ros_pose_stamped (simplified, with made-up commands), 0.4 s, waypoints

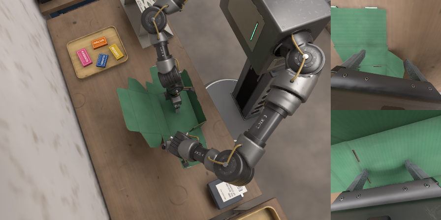R 417 12 15, 5 0 -100, 4 100 0, 104. L 487 246 45, 5 -18 -98, 97 -24 9, 110. Base. Camera 557 524 1325, -6 -35 -94, -94 34 -6
right_pose: {position: {x: 0.4167, y: 0.0122, z: 0.0150}, orientation: {x: 0.021, y: 0.999, z: -0.001, w: 0.025}}
right_gripper: {position: 0.1039}
left_pose: {position: {x: 0.4871, y: 0.2459, z: 0.0452}, orientation: {x: 0.788, y: 0.609, z: -0.034, w: 0.085}}
left_gripper: {position: 0.1100}
base: {forward: 0.0000, left: 0.0000, turn_left: 0.000}

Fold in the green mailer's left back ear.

right_pose: {position: {x: 0.4157, y: 0.0121, z: -0.0011}, orientation: {x: 0.017, y: 1.000, z: -0.001, w: 0.026}}
right_gripper: {position: 0.1040}
left_pose: {position: {x: 0.4510, y: 0.2416, z: 0.0587}, orientation: {x: 0.784, y: 0.614, z: -0.030, w: 0.087}}
base: {forward: 0.0000, left: 0.0000, turn_left: -0.001}
